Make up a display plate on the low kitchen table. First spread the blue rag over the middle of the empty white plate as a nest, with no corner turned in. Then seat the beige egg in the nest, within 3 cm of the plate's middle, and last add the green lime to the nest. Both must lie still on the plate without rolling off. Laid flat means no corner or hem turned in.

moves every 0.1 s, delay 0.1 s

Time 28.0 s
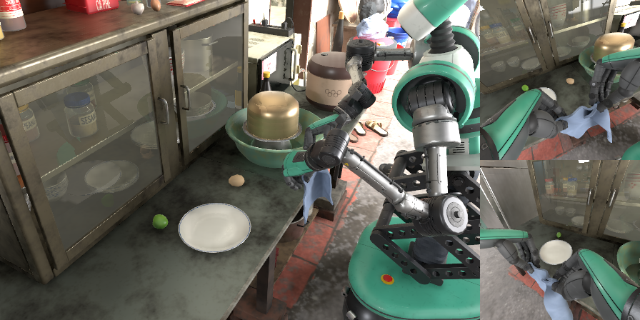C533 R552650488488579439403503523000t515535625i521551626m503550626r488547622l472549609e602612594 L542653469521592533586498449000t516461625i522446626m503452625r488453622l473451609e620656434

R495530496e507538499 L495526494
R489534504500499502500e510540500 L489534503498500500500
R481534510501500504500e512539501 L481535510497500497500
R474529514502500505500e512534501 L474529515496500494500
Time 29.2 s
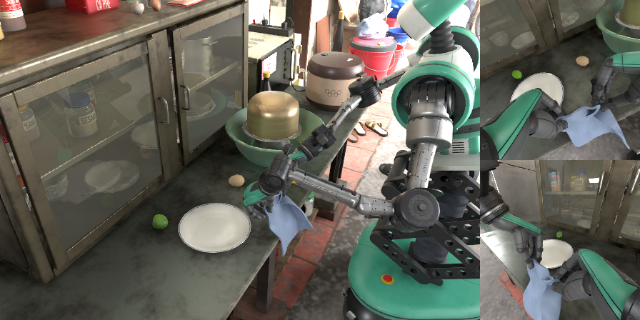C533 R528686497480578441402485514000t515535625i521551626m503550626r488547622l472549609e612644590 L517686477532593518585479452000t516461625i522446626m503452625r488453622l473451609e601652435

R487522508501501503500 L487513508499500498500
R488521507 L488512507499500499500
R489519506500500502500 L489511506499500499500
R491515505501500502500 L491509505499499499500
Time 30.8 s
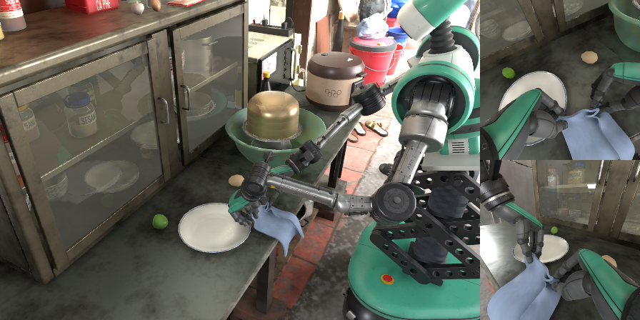C533 R519701502476578443403480514000t515536625i521552626m503550627r488547622l472549609e614647583 L508695482536592515585474453000t516461625i522446626m503452625r488453622l473451609e591652439

hold
hold
hold
hold
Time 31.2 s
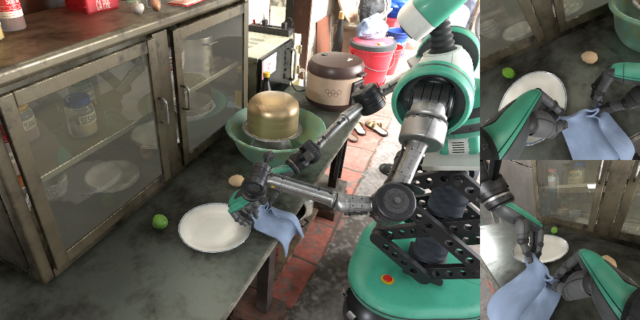C533 R519701502476578443403480514000t515536625i521552626m503550627r488547622l472549609e614647583 L508695482536592516585474453000t516461625i522446626m503452625r488453622l473451609e591652439

hold
hold
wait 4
Rt501519494i499491497
Rt501512496i500497498m501500498r499506500l499505501
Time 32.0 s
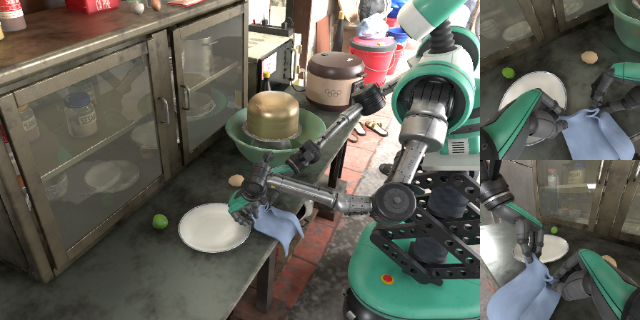C533 R519701502476578443403480514000t515536625i521552626m503550627r488547622l472549609e614647583 L508695482536592515585474453000t516461625i522446626m503452625r488453622l473451609e591652439

Rt500500498i500508500m501510499r500512500l499512501
Rt500492499i500513500m501515500r500516501l500519501
Rt500491499i500515499m500514499r501510499l501514500
Rt500491500i500512498m500510499r500509499l501507499
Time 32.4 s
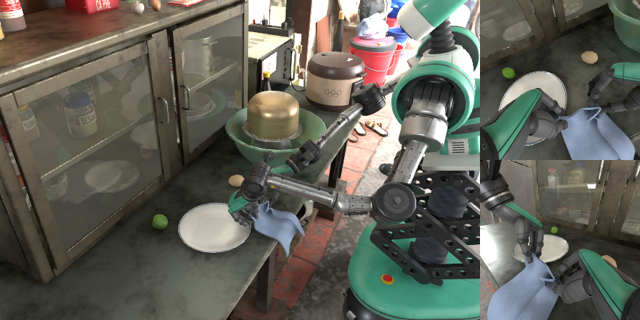C533 R519701502476578443403480514013t515533624i521560626m504561626r487560622l471564610e614647583 L508695482536592516585474453000t516461625i522446626m503452625r488453622l473451609e591652439

Rt500496500i500505499m500503499l501503499
Rt500499500i500501500
Ri500499500
Ri500499500
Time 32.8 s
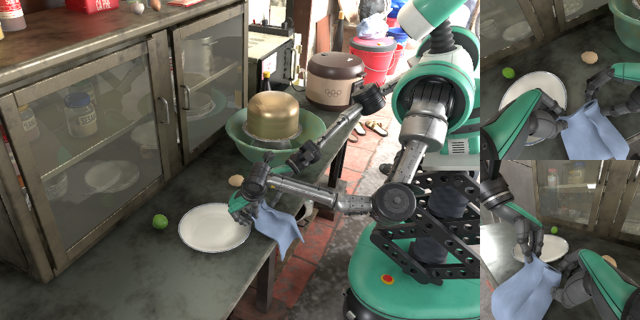C533 R519701502476578443403480514025t515527624i521568625m504567625r487566621l473569609e614647583 L508695482536592516585474453000t516461625i522446626m503452625r488453622l473451609e591652439

R500500501501500500500i500499500
R500500507504501499500t500502500i500501500r500498500l500498500
R501500514508503498500t500507499i500499500m500499500r500496500l500496500e499499507
R501500519511503497500t501511497i500496499m500498499e499498509
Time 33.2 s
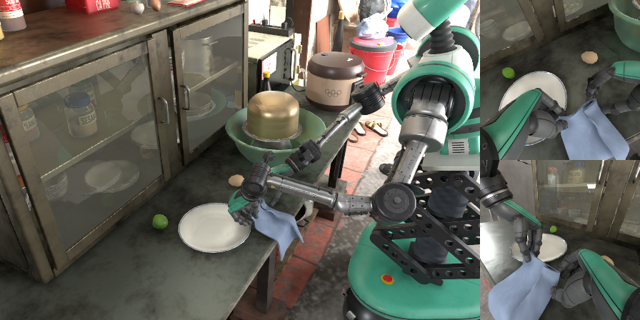C533 R519701504476581446403480514024t515528624i521567625m504566625r487565621l473568609e614647584 L508695482536592516585474453000t516461625i522446626m503452625r488453622l473451609e591652439

R503501520512503497500t500499500i500499500m500500501r500502500l500502500e497496509
R504501520512503497500m500501501
R505501520513503497500i500502501m500501501
R508500518513502497500e499498507
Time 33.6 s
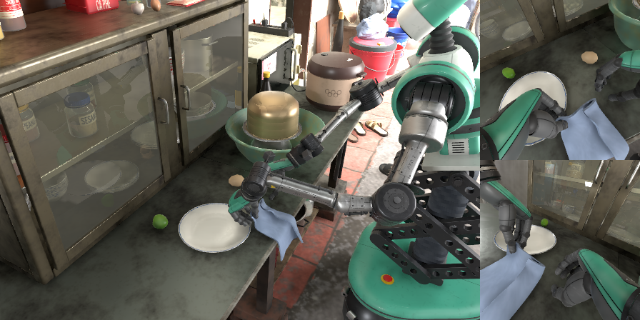C533 R520702514477590463403482516021t515529624i521566625m504566626r487566621l472569609e613646588 L508695482537592516585474453000t516461625i522446626m503452625r488453622l473451609e591652439

R510496515513502497500e502502506
R513487509510502497500e500499508
R515477503506501497500
R515471500505500497500
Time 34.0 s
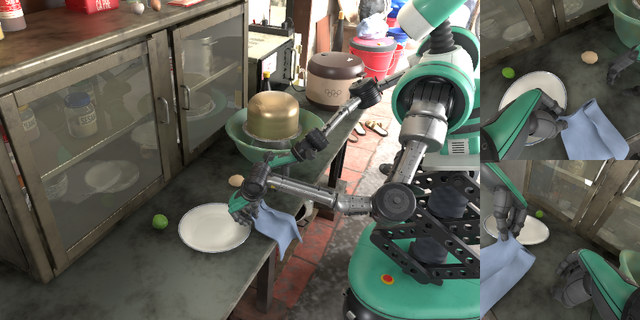C533 R525698520480596479403483515023t515528624i521567625m504566626r487567621l472569609e613645591 L508695482537592516585474453000t516461625i522446626m503452625r488453622l473451609e591652439

R514470499505500497500
R512475498
R509483498502500499500
R504491499
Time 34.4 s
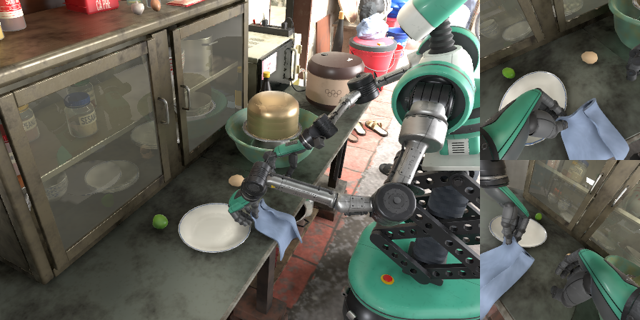C533 R531688520483597484402485515023t515528624i521567625m504566626r487567621l472569609e611642595 L508695482536592516585474453000t516461625i522446626m503452625r488453622l473451609e591652439

hold
R500499500500500499500
hold
hold
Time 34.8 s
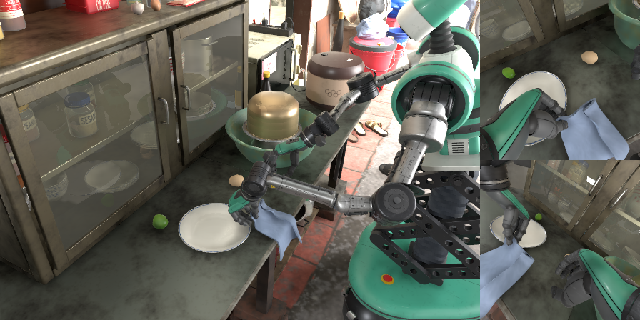C533 R532686520484597485402486515023t515528624i521567625m504566626r487567621l472569609e611641595 L508695482537592516585474453000t516461625i522446626m503452625r488453622l473451609e591652439

hold
R506496501494502501500t500497500i500502500m500503500r500503500l500502500 L503493500500499500500
R511492502488503501500t500491500i500508500m500508500r500509500l500508500e508507518 L506484500500498500500
R514489503485503501500t500487500i500513500m500513500r500512500l500512500e510508522 L509475499500496500500
R514488502484503501500r500510500e510506523 L511470499500495500500
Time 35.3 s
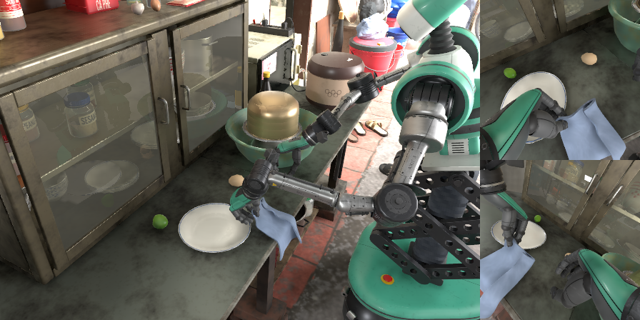C533 R534684520483596477403487518029t515525624i521569625m504569626r487570621l472572610e612643599 L509692482536592516585474455000t516461625i522446626m503452625r488453622l473451609e592651438

R515490502484503501500i500506500e511507522 L514465499500494500500
R514490502484503501500e511505521 L515461499500494500500
R514490502484504501500l500501500e513508519 L515459501500493500500
R515491502484504502500e516513515 L515460503500492500500
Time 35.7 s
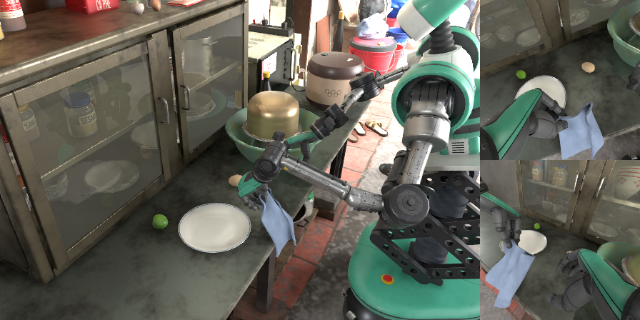C533 R540679520479587456404490526049t515515624i521579625m504580626r487579621l472581609e617645608 L515677482534592519589475462000t516461625i522446626m503452625r488453622l473451609e596650434

R514493502485505503500 L515461504500491500500
R512493501485505503500 L516461506500489501500
R512494500485506503500 L516462507500489501500
R513494500485506504500 L515463508501489501500
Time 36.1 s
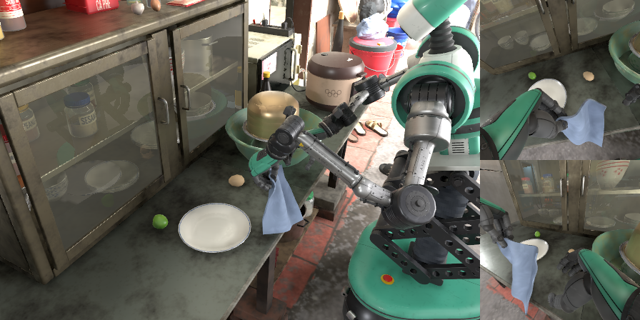C533 R546675520473574439406494534050t515514624i521579625m504580626r487579621l472582609e625652614 L522660484529593523594476475000t515461625i522446626m503452625r488453622l473451609e598649433

R513495500485506504500 L513466508501490501500
R513496500485506504500e523517502 L512470507501492501500
R512495500486506504500 L509477505500494501500e496492496
R511495499488505503500 L506485503500496501500e498491495
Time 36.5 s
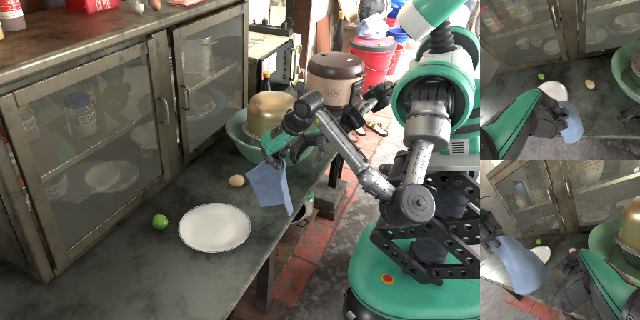C533 R551672520463557427410498544050t515514624i521579625m504580626r487579621l472582609e634660615 L528646487524593528597479489000t515461625i523446626m503452625r488453622l473451609e597647433

R507498499492503502500 L503492501500498500500e499494496
hold
R500500500 L500500500
hold
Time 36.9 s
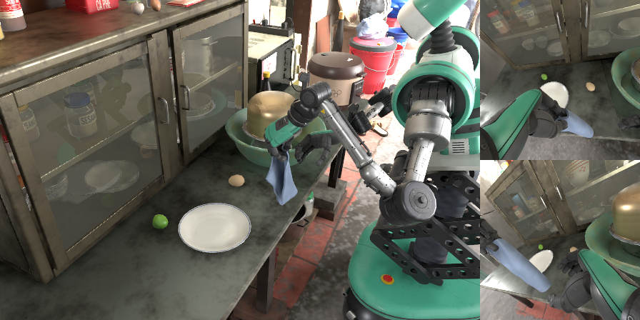C533 R554671519457547423412500548050t515514624i521579625m504580626r487579621l472582609e640665614 L529642488522593529598479493000t515461625i523446626m503452625r488453622l473451609e596645431

hold
hold
hold
hold
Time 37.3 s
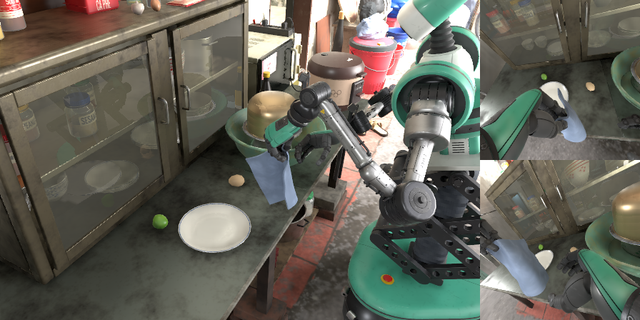C533 R554671519458547423412500548050t515514624i521579625m504580626r487579621l472582609e640664615 L529642488522593529598479493000t515461625i523446626m503452625r488453622l473451609e596645431

hold
hold
hold
hold
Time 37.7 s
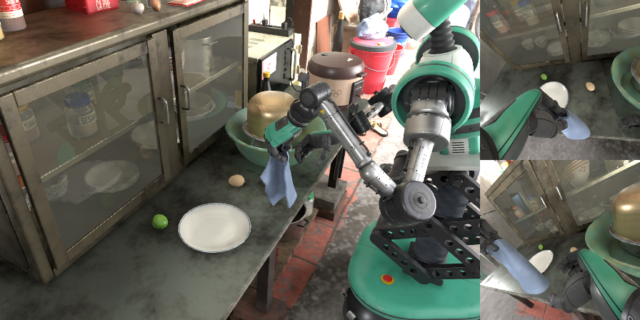C533 R554671519458547423412500548050t515514624i521579625m504580626r487579621l472582609e640664615 L529642488522593529598479493000t515461625i523446626m503452625r488453622l473451609e596645431

hold
hold
hold
hold
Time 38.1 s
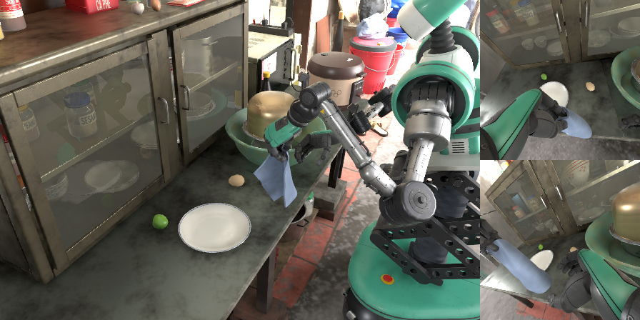C533 R554671519458547423412500548050t515514624i521579625m504580626r487579621l472582609e640664615 L529642488522593529598479493000t515461625i523446626m503452625r488453622l473451609e596645431

hold
hold
hold
hold
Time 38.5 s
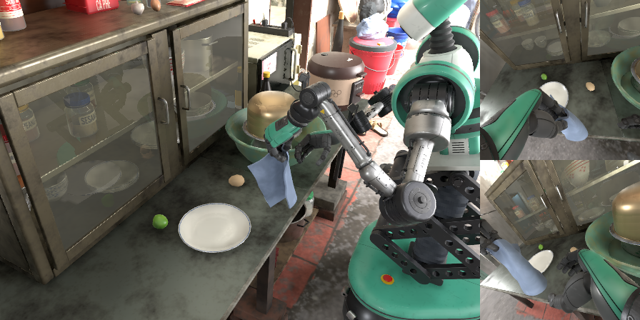C533 R554671519458547423412500548050t515514624i521579625m504580626r487579621l472582609e640664614 L529642488522593529598479493000t515461625i523446626m503452625r488453622l473451609e596645431

hold
hold
hold
hold
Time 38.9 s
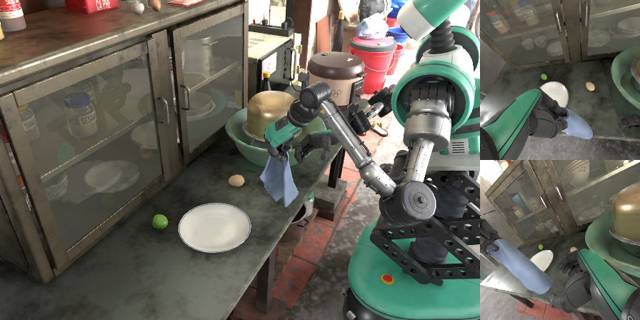C533 R554671519458547423412500548050t515514624i521579625m504580626r487579621l472582609e640664614 L529642488522593529598479493000t515461625i523446626m503452625r488453622l473451609e596645431

hold
hold
hold
hold
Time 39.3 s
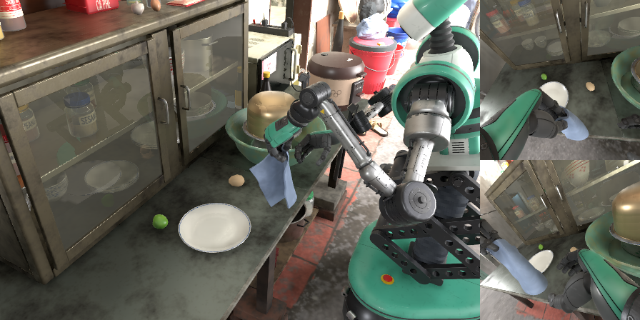C533 R554671519458547423412500548050t515514624i521579625m504580626r487579621l472582609e640664614 L529642488522593529598479493000t515461625i523446626m503452625r488453622l473451609e596645431

hold
hold
hold
hold
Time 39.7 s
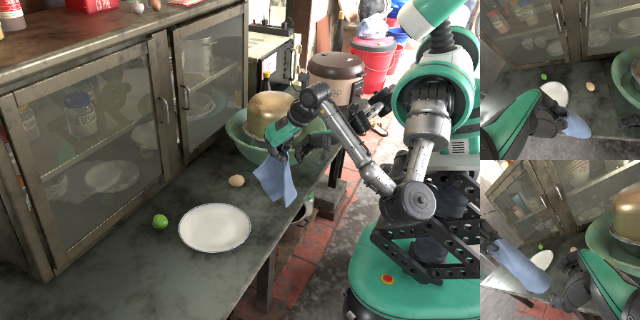C533 R554671519458547423412500548050t515514624i521579625m504580626r487579621l472582609e640664615 L529642488522593529598479493000t515461625i523446626m503452625r488453622l473451609e596645431

hold
hold
hold
hold
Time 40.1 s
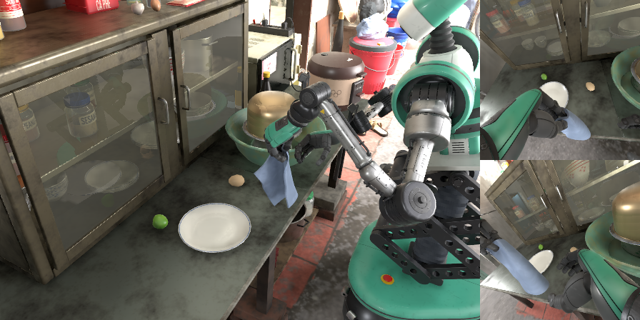C533 R554671519458547423412500548050t515514624i521579625m504580626r487579621l472582609e640664615 L529642488522593529598479493000t515461625i523446626m503452625r488453622l473451609e596645431

hold
hold
hold
hold
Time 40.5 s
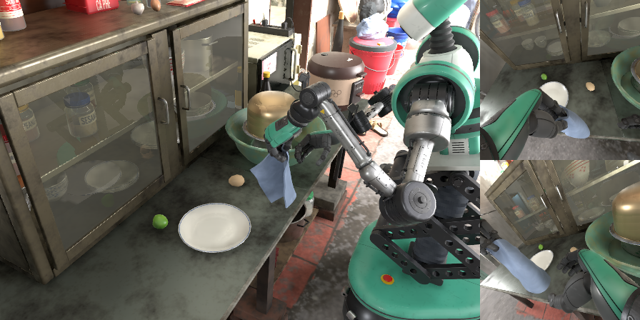C533 R554671519458547423412500548050t515514624i521579625m504580626r487579621l472582609e640664615 L529642488522593529598479493000t515461625i523446626m503452625r488453622l473451609e596645431

hold
hold
hold
hold
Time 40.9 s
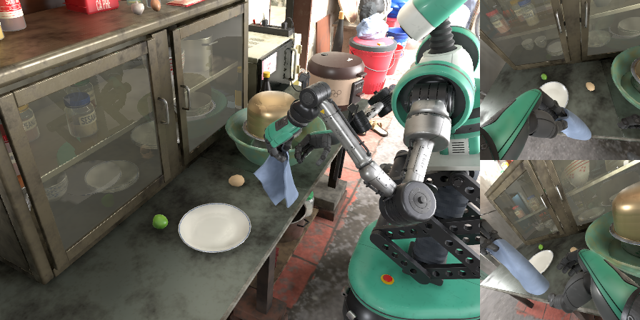C533 R554671519458547423412500548050t515514624i521579625m504580626r487579621l472582609e640664615 L529642488522593529598479493000t515461625i523446626m503452625r488453622l473451609e596645431

hold
hold
hold
hold
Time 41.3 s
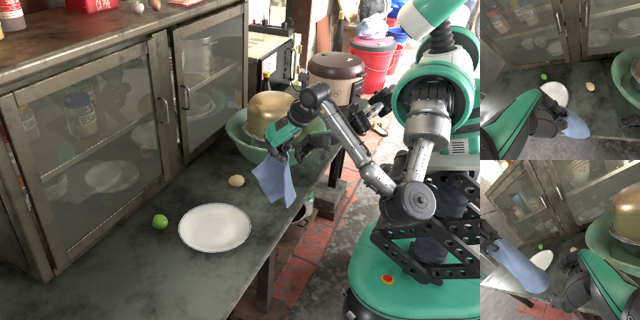C533 R554671519458547423412500548050t515514624i521579625m504580626r487579621l472582609e640664615 L529642488522593529598479493000t515461625i523446626m503452625r488453622l473451609e596645431

hold
hold
hold
hold
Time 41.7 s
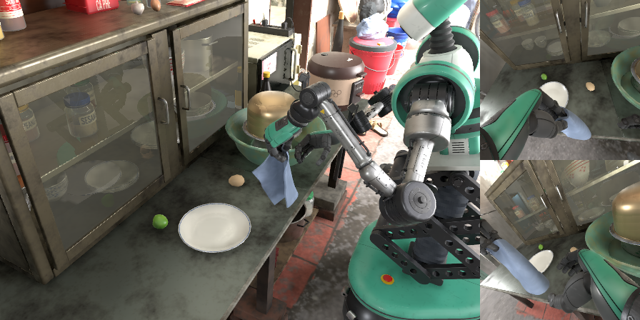C533 R554671519458547423412500548050t515514624i521579625m504580626r487579621l472582609e640664615 L529642488522593529598479493000t515461625i523446626m503452625r488453622l473451609e596645431

hold
hold
hold
hold
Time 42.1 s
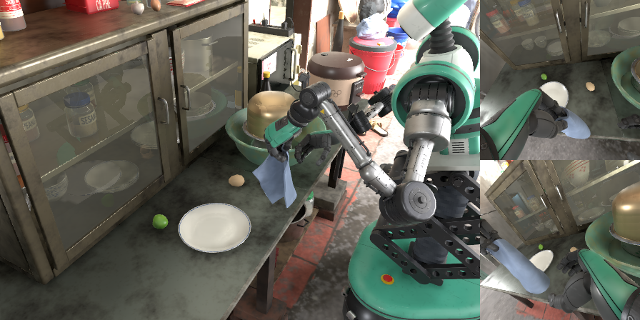C533 R554671519458547423412500548050t515514624i521579625m504580626r487579621l472582609e640664615 L529642488522593529598479493000t515461625i523446626m503452625r488453622l473451609e596645431

hold
hold
hold
hold
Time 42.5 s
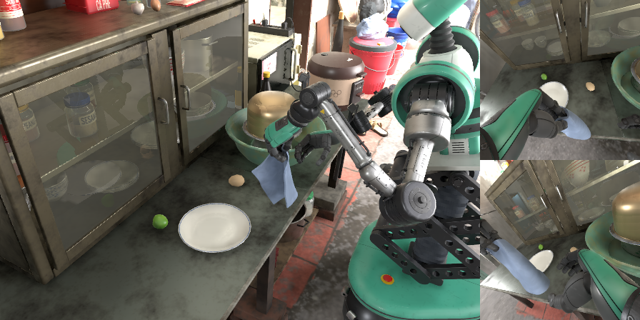C533 R554671519458547423412500548050t515514624i521579625m504580626r487579621l472582609e640664615 L529642488522593529598479493000t515461625i523446626m503452625r488453622l473451609e596645431

hold
hold
hold
hold
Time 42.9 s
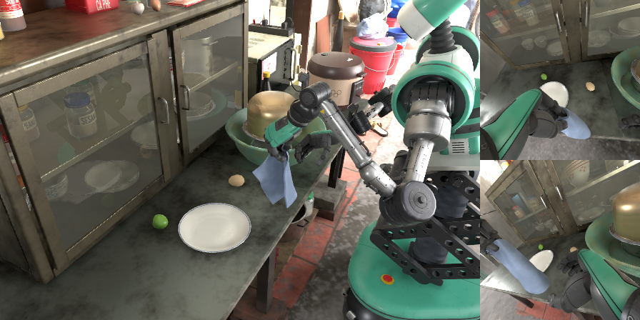C533 R554671519458547423412500548050t515514624i521579625m504580626r487579621l472582609e640664615 L529642488522593529598479493000t515461625i523446626m503452625r488453622l473451609e596645431

hold
hold
hold
hold
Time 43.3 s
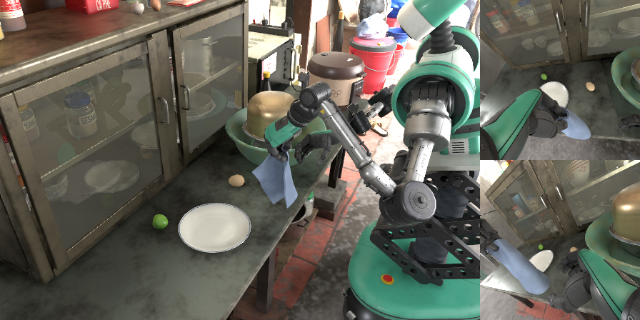C533 R554671519458547423412500548050t515514624i521579625m504580626r487579621l472582609e640664615 L529642488522593529598479493000t515461625i523446626m503452625r488453622l473451609e596645431

hold
L500499500500507500500
L499499500500514500500
L499500500501517501500
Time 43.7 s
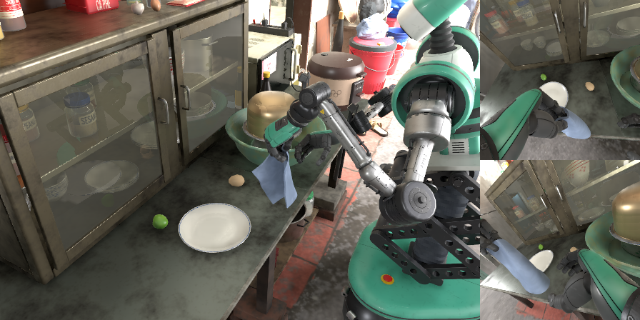C533 R554671519458547423412500548050t515514624i521579625m504580626r487579621l472582609e640664615 L529642488523593528597479489000t515461625i523446626m503452625r488453622l473451609e596645431

L499500500501518501500
L500499500500518501500
L500499500500518500500
L500500500501518500500
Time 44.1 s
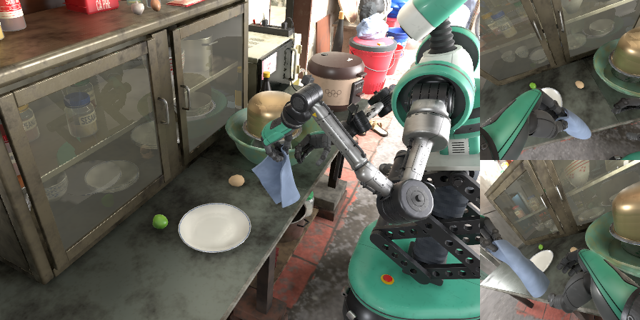C533 R554671519458547423412500548050t515514624i521579625m504580626r487579621l472582609e640664614 L529642488529593521591480464000t516461625i522446626m503452625r488453622l473451609e594643431

L499500500501519501500
L499499500500519501500
L500499500500518501500
L500499500500518500500
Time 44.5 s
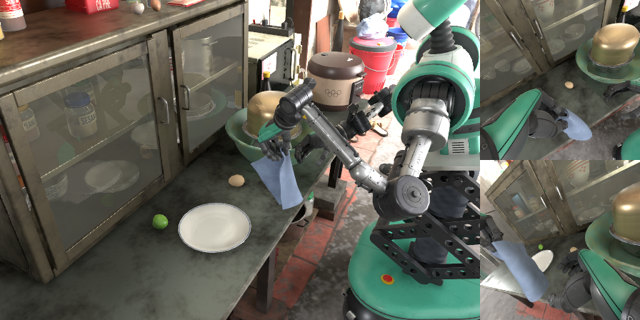C533 R554671519458547423412500548050t515514624i521579625m504580626r487579621l472582609e640664614 L529642487533594513578481440000t516461625i522446626m503452625r488453622l473451609e591640431

L500500500500518500500
L500500500501518501500
L500500501501518501500
L500499500500518501500
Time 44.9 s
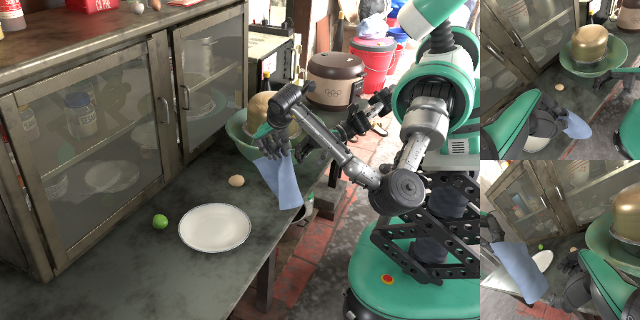C533 R554671519458547423412500548050t515514624i521579625m504580626r487579621l472582609e640664614 L529642487534594504559482421000t516461625i522446626m503452625r488453622l473451609e587636431

L500499500500518500500
L500499500500518500500
L500500500500518501500
L500500500501518501500e493481498
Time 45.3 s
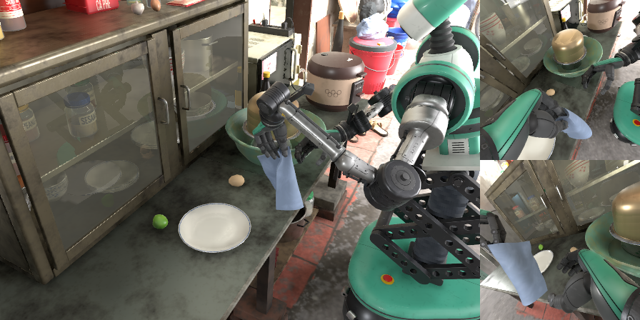C533 R554671519458547423412500548050t515514624i521579625m504580626r487579621l472582609e640664614 L529642487533594494535482408000t516461625i522446626m503452625r488453622l473451609e584630430

L501499500501518501500e493473496
L501499501500518501500
R499498501500499500500 L501499501500518501500
R494494503500496500500 L500499500500518500500e492478502
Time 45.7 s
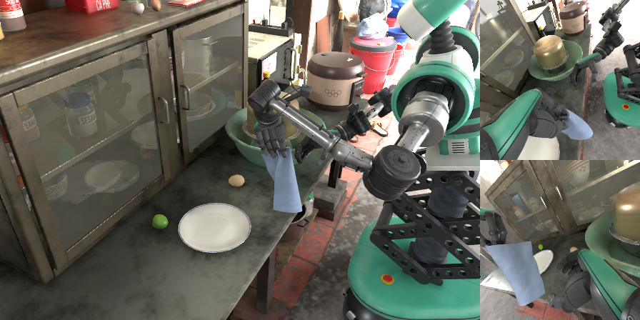C533 R554671519458547423412500548050t515514624i521579625m504580626r487579621l472582609e640665614 L529642486529595486509483402000t517461625i522446626m503452625r488453622l473451609e581620429

R489490505499492501500 L500500499500518500500
R484487507498489501500 L500500499501518501500e488509511
R482486509498488500500 L501500501501518500500e489510511
R482484509499488501500 L501499500500518500500e489507511
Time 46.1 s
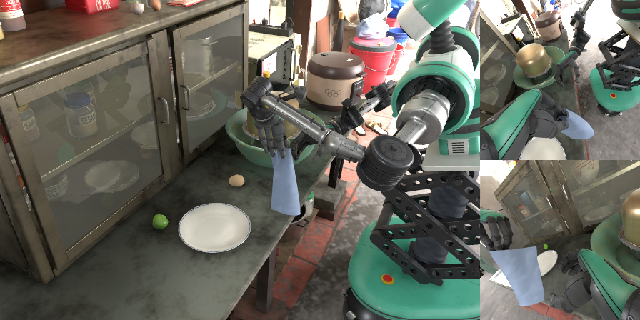C533 R550667521465546418408500539050t515514624i521579625m504580626r487579621l472582609e636659619 L529642486523595479482483403000t517461625i522446626m503452625r488453622l473451609e577617432

R483485509499488501500 L501500500499518501500e489505511
R484485508498489501500 L501499500500517501500e490500509
R487488507499491500500 L501499500500515500500e493498506
R493493504 L501500500500509500500
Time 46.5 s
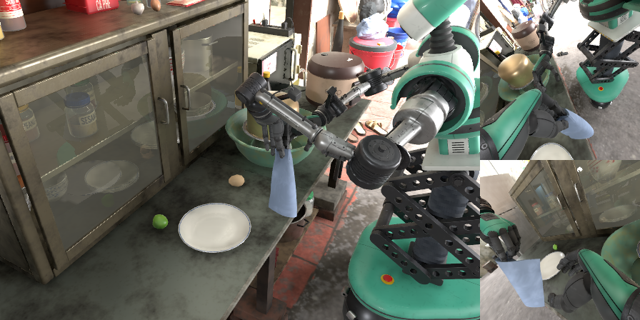C533 R542660524480543412402500522050t515514624i521579625m504580626r487580621l472582609e629646626 L529642486516595474457483411000t517461625i522446626m503453625r488453622l473451609e572619436

R498497502500499500500
hold
hold
hold
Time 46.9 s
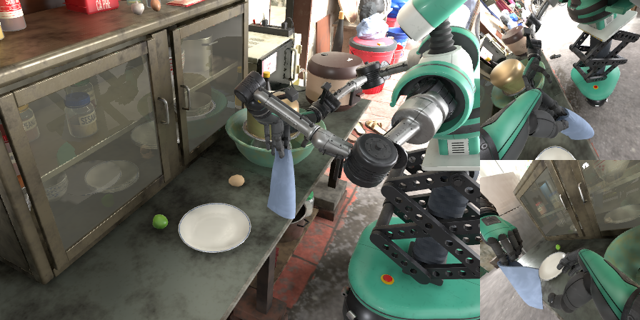C533 R541658525483543411402500518050t515514624i521579625m504580626r487580621l472582609e627642628 L529642486514595472450483415000t517461625i522446626m504453625r488453622l473451609e571619436

hold
hold
hold
hold
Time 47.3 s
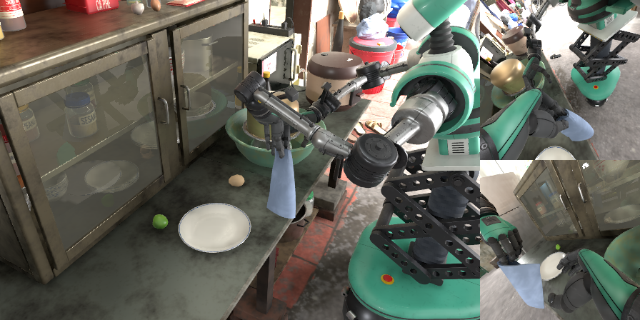C533 R541658525483543411402500518050t515514624i521579625m504580626r487580621l472582609e627642628 L529642486514595472450483415000t517461625i522446626m504453625r488453622l473451609e571619436

hold
hold
hold
hold
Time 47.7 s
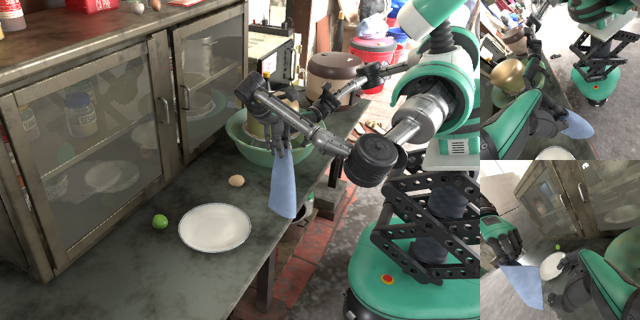C533 R541658525483543411402500518050t515514624i521579625m504580626r487580621l472582609e627642628 L529642486514595472450483415000t517461625i522446626m504453625r488453622l473451609e571619436

hold
hold
hold
hold
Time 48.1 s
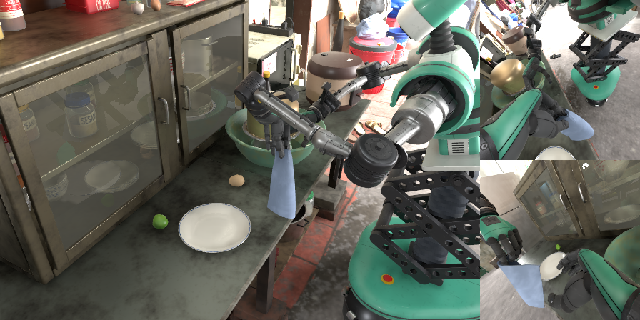C533 R541658525483543411402500518050t515514624i521579625m504580626r487580621l472582609e627642628 L529642486514595472450483415000t517461625i522446626m504453625r488453622l473451609e571619436

hold
hold
hold
hold
